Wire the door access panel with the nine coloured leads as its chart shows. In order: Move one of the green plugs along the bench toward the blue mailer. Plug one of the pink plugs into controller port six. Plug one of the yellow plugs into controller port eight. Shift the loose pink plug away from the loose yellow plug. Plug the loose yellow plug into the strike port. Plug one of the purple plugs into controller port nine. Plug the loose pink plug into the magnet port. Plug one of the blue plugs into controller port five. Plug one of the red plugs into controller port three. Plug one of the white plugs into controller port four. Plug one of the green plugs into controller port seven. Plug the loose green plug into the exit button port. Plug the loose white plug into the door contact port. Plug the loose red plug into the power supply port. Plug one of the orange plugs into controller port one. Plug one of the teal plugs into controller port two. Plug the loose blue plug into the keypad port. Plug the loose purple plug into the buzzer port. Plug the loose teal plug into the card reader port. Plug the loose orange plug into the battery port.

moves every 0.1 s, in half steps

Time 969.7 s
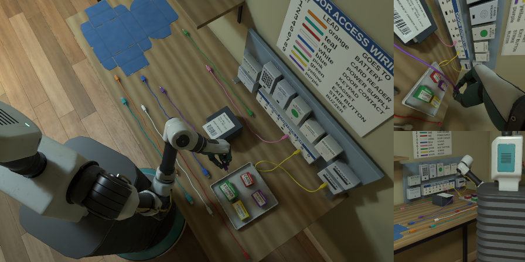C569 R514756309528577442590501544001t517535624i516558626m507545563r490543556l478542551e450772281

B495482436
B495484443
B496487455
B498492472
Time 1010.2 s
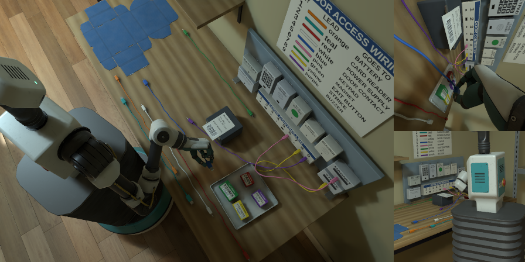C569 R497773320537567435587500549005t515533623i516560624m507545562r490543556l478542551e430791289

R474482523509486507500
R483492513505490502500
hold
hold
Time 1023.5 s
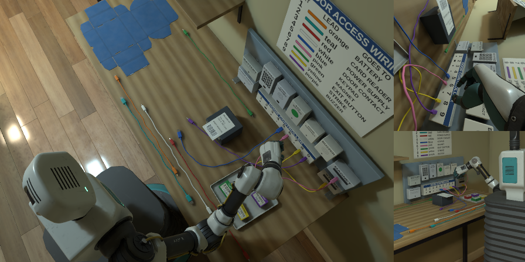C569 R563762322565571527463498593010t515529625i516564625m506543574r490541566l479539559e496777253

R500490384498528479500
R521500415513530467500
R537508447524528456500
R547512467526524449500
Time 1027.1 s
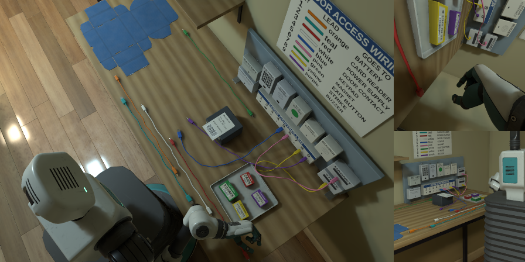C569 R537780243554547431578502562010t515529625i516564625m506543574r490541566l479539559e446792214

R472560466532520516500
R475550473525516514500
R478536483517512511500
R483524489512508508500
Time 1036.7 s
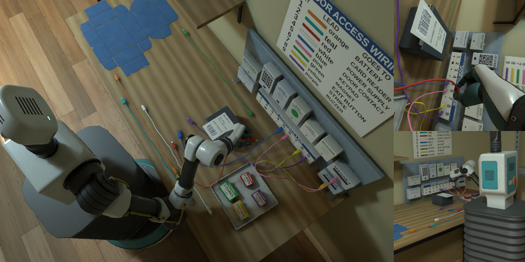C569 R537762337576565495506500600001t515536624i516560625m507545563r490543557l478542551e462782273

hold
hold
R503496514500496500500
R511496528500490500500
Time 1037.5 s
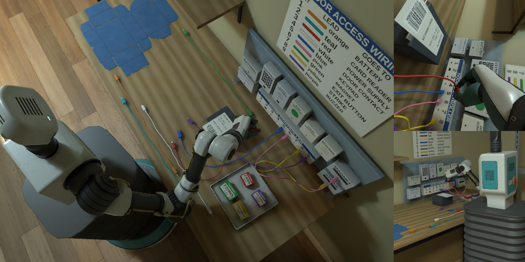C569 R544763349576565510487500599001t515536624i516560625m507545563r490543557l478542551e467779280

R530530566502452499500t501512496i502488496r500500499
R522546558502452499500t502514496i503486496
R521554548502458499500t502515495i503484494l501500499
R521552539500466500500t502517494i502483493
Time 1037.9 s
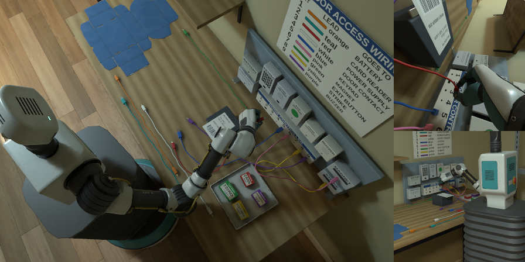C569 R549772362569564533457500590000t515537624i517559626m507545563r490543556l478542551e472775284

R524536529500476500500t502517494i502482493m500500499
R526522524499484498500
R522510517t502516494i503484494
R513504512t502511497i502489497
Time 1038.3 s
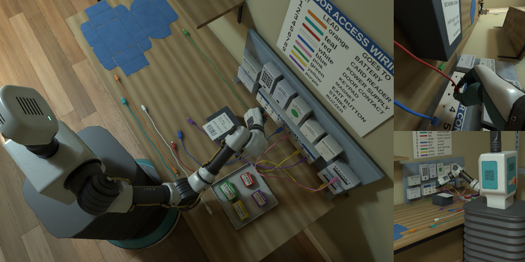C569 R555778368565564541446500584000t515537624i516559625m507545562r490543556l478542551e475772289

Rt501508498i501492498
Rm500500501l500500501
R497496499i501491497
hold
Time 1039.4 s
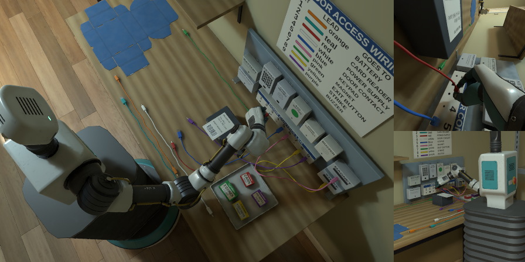C569 R556779368565564541446500584001t515536625i516559626m507545563r490543556l478542551e475771290

R501520502499502503500
R501518502
R499514503498502501500
R500512504
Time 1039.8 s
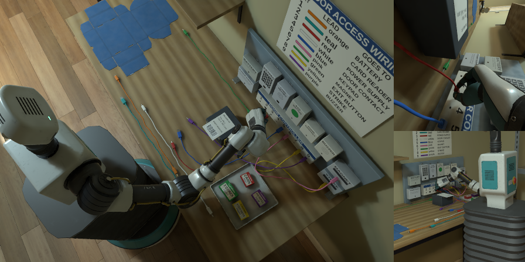C569 R556783368564566540447500585001t515536625i516559626m507545563r490543556l478542551e475772291

R501508504
R501506502501500502500
R501502502
R501498502
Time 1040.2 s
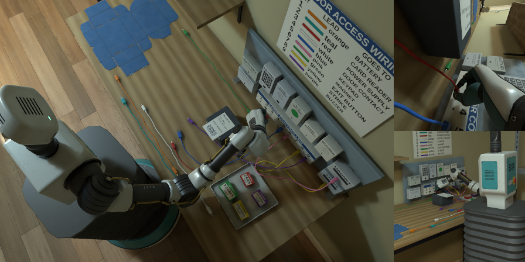C569 R557786369563566540447499585001t515536625i516559626m507545563r490543556l478542551e475771292

R503498503
R504496505
R507496506497500499500
R507494506497498499500
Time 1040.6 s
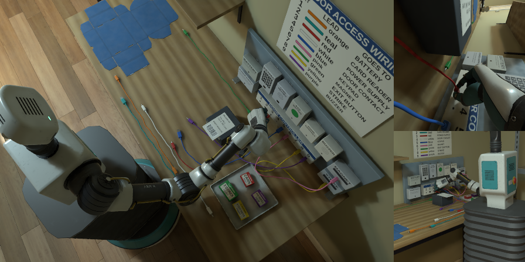C569 R559786370563566540447500585001t515536625i516559626m507545563r490543556l478542551e476770294

R507494506497496497500
R508494503497494497500t501510497
R506496504t501512496i502489497
Rt501514495i502488496
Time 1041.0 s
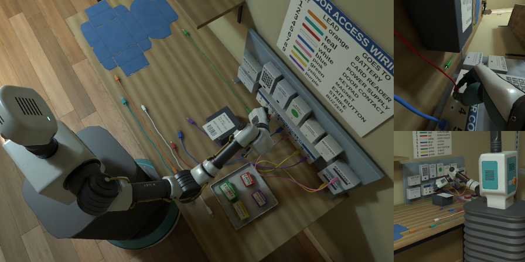C569 R560785370563567540444502583001t516536625i516559626m507545563r490543556l478542551e477768296

Rt500515495i502486495
Rt500516495i502483494l501500500
Rt500517494i503482493m500500499
R503496503499500498500t501526489i505473488m499500500
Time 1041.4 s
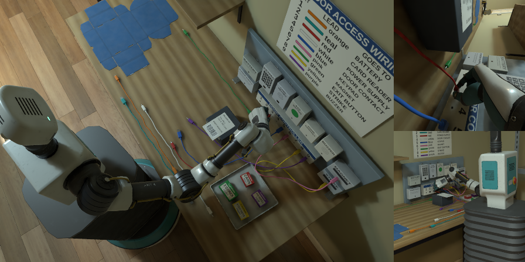C569 R560785371563567540444502583000t517537624i516559626m507545563r490543556l478542551e477768296

R508496503499498498500t503534483i507466482
R511494506497496497500t503535482i507465481
R514494508497494497500m501500500
R516494509497494497500
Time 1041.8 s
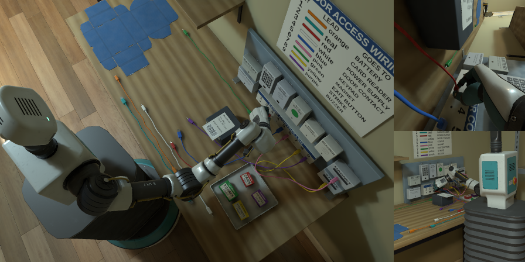C569 R560785371562567541442504581000t518538624i516559626m506545563r490543556l478542551e478766298

R518496508499494496500
R518496508498496494500
R514496508499498496500
hold
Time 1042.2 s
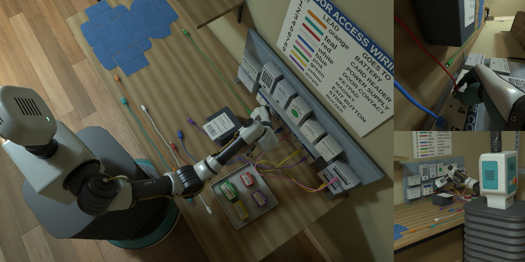C569 R561786372561567542439506579000t519538624i516559626m507545563r490543556l478542551e480764299

hold
R506494504
R501494502
R496494500
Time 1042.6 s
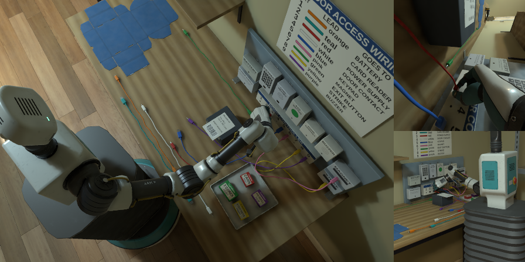C569 R561786371561567542439506579000t519538624i516559626m507545563r490543556l478542551e479765299

R492496497500500500500
R492494497
R493494498t502532484i507468483l500500499
Rt501524489i505475489m499501499r500501499
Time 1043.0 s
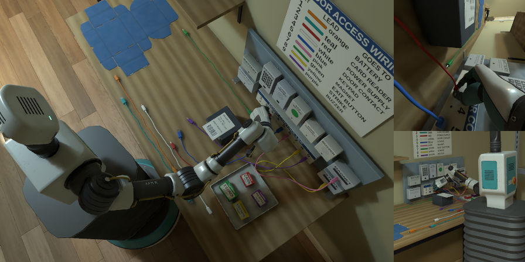C569 R561786371561567542439506579000t518538624i516559626m507545563r490543556l478542551e479766298

Rt501523490
Rt502527488i506472487
Rt501514495i503485495
Rt500501500i500501500m501499501r500499500
Rt500498500i500502500
Rt500496500i499504500
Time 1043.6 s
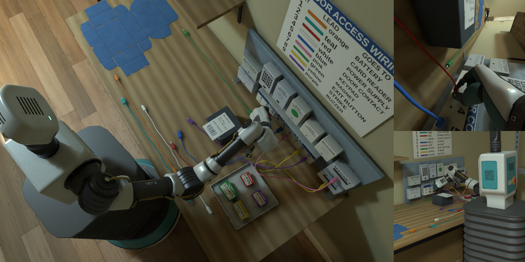C569 R561785371561567542439506579003t517535625i516561626m507545563r490543555l478542550e479766298

Rt499494499i499504499m500500502r500499502l500499502
Rm499500504r500499504l500499503
Rt498497500i500501500m499499504r500498508l501498506
Ri500499500m499499507l501499503
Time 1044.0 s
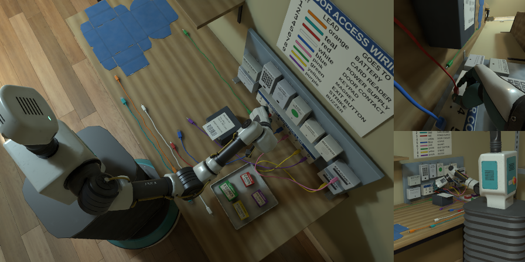C569 R560785371561567542439506579010t516530624i515565625m506544567r490541561l478540555e479766298

R492488497502502499500m500500504r500500504
R482476488502504499500m500501504r500500502l501499503
R468464472502510499500m500500502r500500502
R452460454500516500500m500500502
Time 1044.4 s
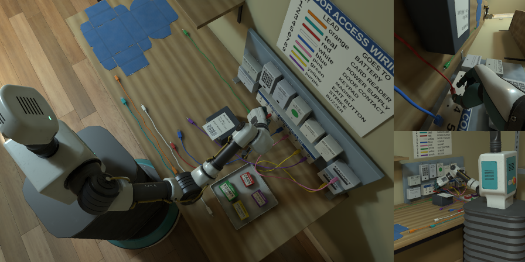C569 R557781367563566540443506582009t515530624i515564625m506544571r490541565l479539558e477769294

R440464433498524501500t500499500i500501500m500500502r500500502l500500502
R431470411494534502500m500500502
R427480400494542500500
R424488397492550497500
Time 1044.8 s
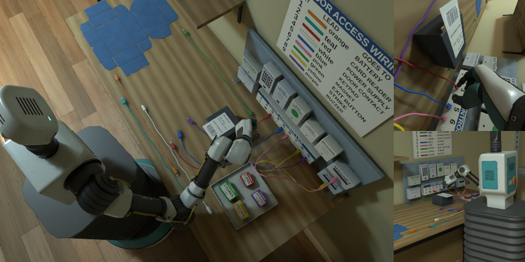C569 R543776348571568521465509593010t515529624i515565625m506544573r490541566l479539559e470777274

R421496402496554495500m500500501
R424502414500558494500
R429504422506560493500
R437504426508562493500
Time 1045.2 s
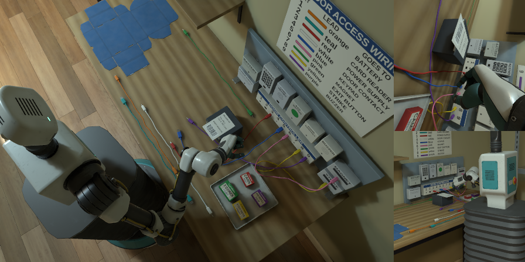C569 R529777330576565493503507600010t515529624i515565625m506544574r490541566l479539559e455784260

R448502426510562492500
R457504422508564493500
R461504421506562493500
R463504420504562494500
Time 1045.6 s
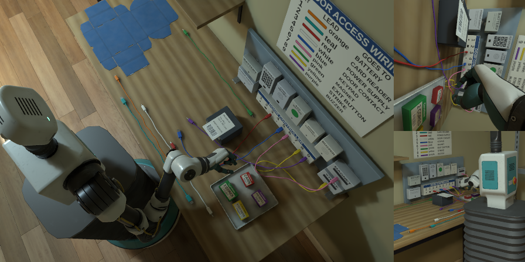C569 R520777313570563466544500590010t515529624i515565625m506544574r490541566l479539559e436792262

R463504416501562491500
R462502412496562489500
R454504404493560488500
R445510397491556488500
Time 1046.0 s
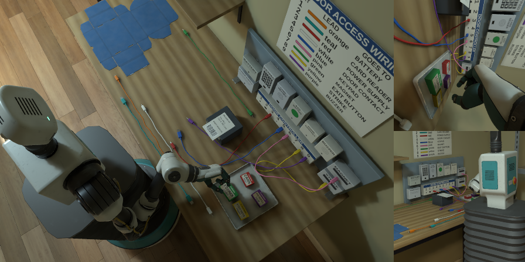C569 R511778293555557439576495564010t515529624i515565625m506544574r490541566l479539559e423794264

R440522405493542494500
R441536426501522502500
R450546453506508510500
R460548475508500514500
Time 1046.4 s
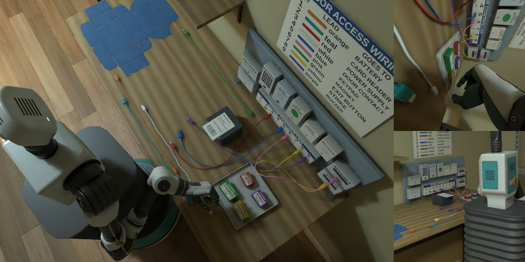C569 R500786279544560433585496553010t515529624i515565625m506544574r490541566l479539559e412789247

R472538489507498512500
R482528498504498509500
R490516502503498507500
hold
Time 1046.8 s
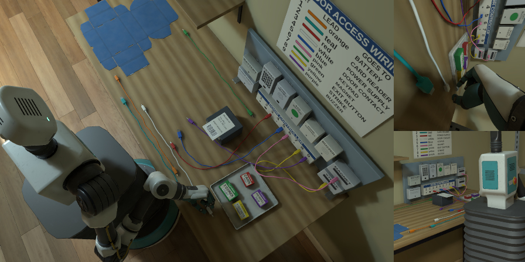C569 R497791278542564436584500554010t515529624i515565625m506544574r490541566l479539559e408785241

hold
hold
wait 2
R502500506
hold
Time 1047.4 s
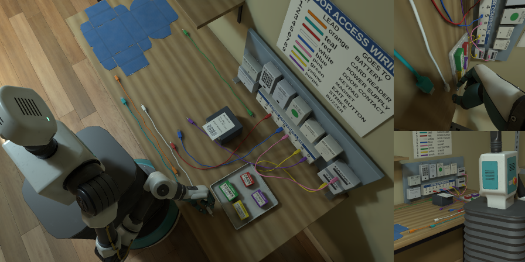C569 R497791278541565436584500554010t515529624i515565625m506544574r490541566l479539559e409785241

hold
hold
R497506503
R498514505499502498500
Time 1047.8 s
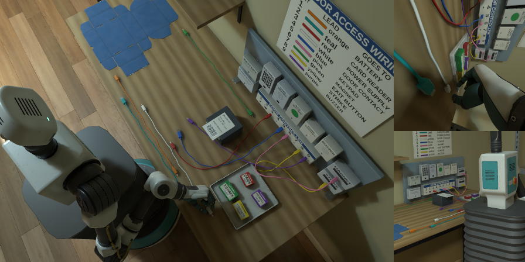C569 R497793279541565436584500554010t515529624i515565625m506544574r490541566l479539559e408785241

R498520505
R498522505
R497522503
R499518503
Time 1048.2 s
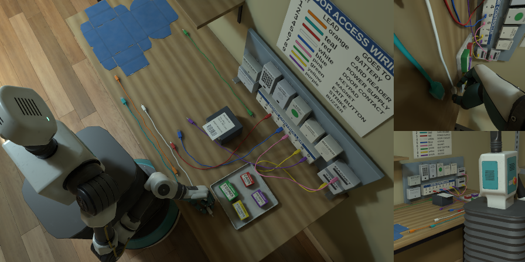C569 R497797279541564435584500554010t515529624i515565625m506544574r490541566l479539559e404786243

R501512502
R501508502
hold
hold
Rt500505500i500495500
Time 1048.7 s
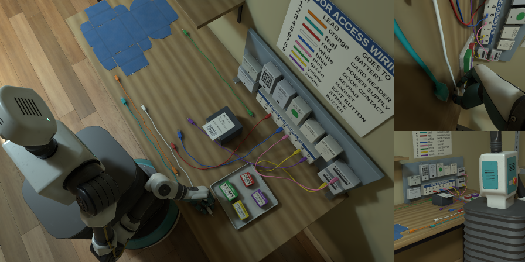C569 R497799279541564435584500554010t515529624i515565625m506544574r490541566l479539559e404786242

hold
R499498503t500505500i500495500
Rt501505500i501495500
Rt501505500i501494500
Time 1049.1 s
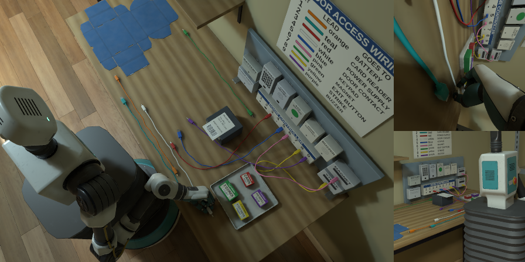C569 R497799279541564435584500554003t515534625i515561626m506544574r490541566l479539559e404786242

Rt500501500i500497500
Rt500506497i501492497m500500499r500500499
Rt501513495i502486494m500500497r500500497l500500498
Ri502488495l501500497
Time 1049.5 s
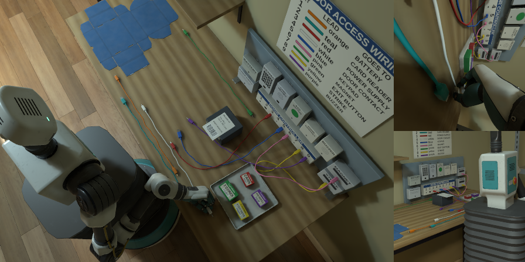C569 R497799279541564435584499554001t515535624i516558626m506544573r490541565l479539559e404786242

Rt501508498i501493498m500500497r500500497
Rt501507498m500500497r500500497l501501497
Rm500500497r500500497
Rm500500497r500500497l500500498
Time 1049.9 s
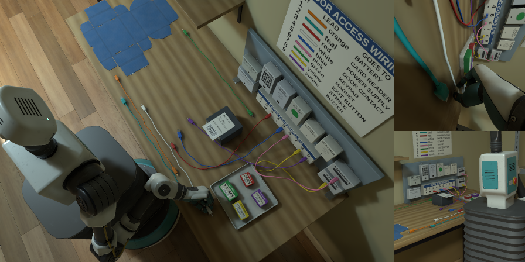C569 R497799279541564435584500554001t515535624i516559626m507544569r490541561l479540555e404786242

Rm500500497r500500497l500500498
Rt501504499i501496499m500500499r500500499l500500499
Rt500501500i500501500m500500502r500500501l500500501
Rt500498500i500502500m500500502
Rt500496500i499504500
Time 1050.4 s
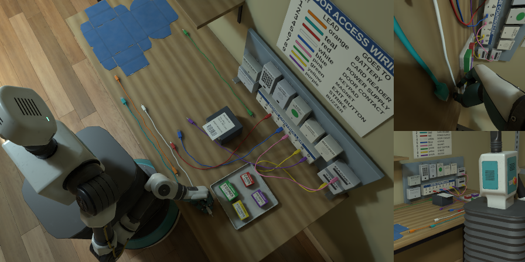C569 R497799279541564435584500554003t515534624i516560626m507544569r490541561l479540555e404786242

Ri499504500r500500501
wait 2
Ri500502500
Ri500502500
R499496503
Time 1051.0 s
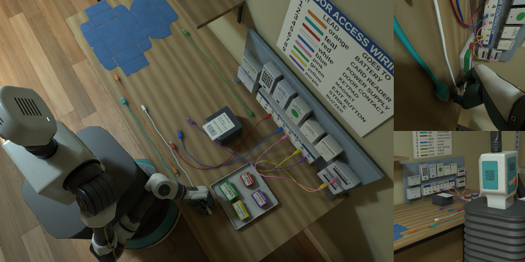C569 R497799279541564435584500554009t515530624i515564625m507544569r490540561l479540555e404786242

hold
R499498503m500500501r500500501l501500501
R499500503t500505500i500495500m500499505r500500505l500499505
hold
Ri500494500l500500503
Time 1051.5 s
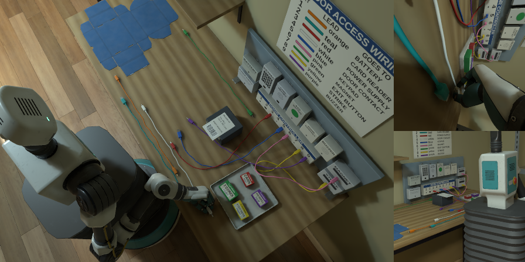C569 R497799279541564435584499554003t515534624i515561626m507543574r490540566l479539559e404786243

Rt500504500i501493500
Rt500504500i501493500
R501500502t501505498i501492497r500500499
Rt502512495i503487494m500500497r500500497l500500498
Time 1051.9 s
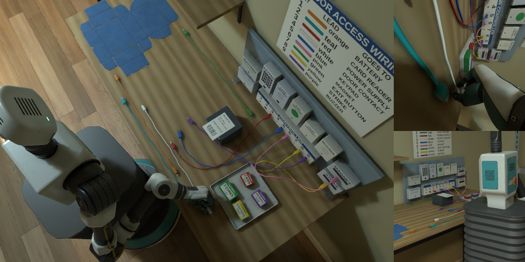C569 R497799279542564436584499554001t515535625i516559626m507543574r490540566l479539559e404786243

Rt502518493i503482492
Rt502517494m500500497r500500497l501500497
Rm500500497r500500497
Rm500500497l501501497
Rm500500497r499500497
hold
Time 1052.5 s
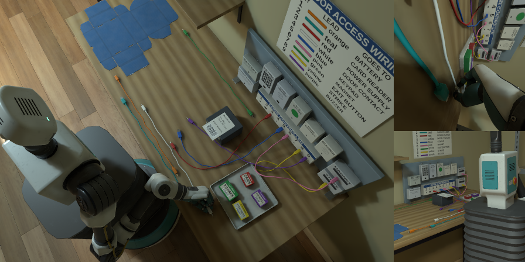C569 R497799279542564435584499554000t515536624i516559626m507544568r490540561l479540555e404786242

Rm500500497r500500497l500500498
R501490502497502499500t503523490i505475489m500500497l500500498
R506474504497504497500t503525489i505473487m500500497r500501497l500500498
R516450509495506493500t503523490i505476489m500500497l500501498
